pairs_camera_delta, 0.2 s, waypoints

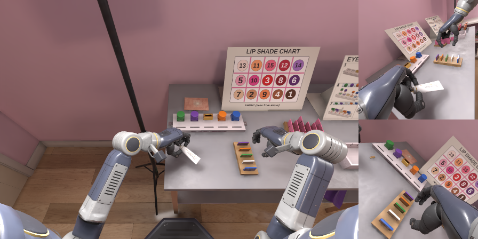R 309 106 630, 0 61 79, -19 -78 60, 43, tips 14 18 124, 23 76 125, 7 76 126, -10 40 66, -21 39 60. L 18 116 642, 43 61 66, -62 74 -28, 7, tips 17 -32 106, 18 -63 107, 6 -44 67, -10 -42 60, -22 -41 54. Base. Head 0 53. Camera 662, 0 -61 -80

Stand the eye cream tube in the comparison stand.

R: position x=+0 y=+0 z=+0 grip=+1 thumb thumb_x=-1 thumb_y=+0 thumb_z=+0 middle middle_x=+0 middle_y=+0 middle_z=+0 ring ring_x=+0 ring_y=+0 ring_z=-1 little little_x=+0 little_y=+0 little_z=+0 | L: position x=+10 y=-25 z=-5 rotation rx=+8.2 ry=+0.3 rz=+4.2 grip=-7 thumb thumb_x=+1 thumb_y=-3 thumb_z=-1 index index_x=+1 index_y=+3 index_z=-1 middle middle_x=+0 middle_y=+0 middle_z=+0 ring ring_x=+0 ring_y=+0 ring_z=-1 little little_x=+0 little_y=+0 little_z=-1 | base forward=+0 left=+0 turn_left=+0.0
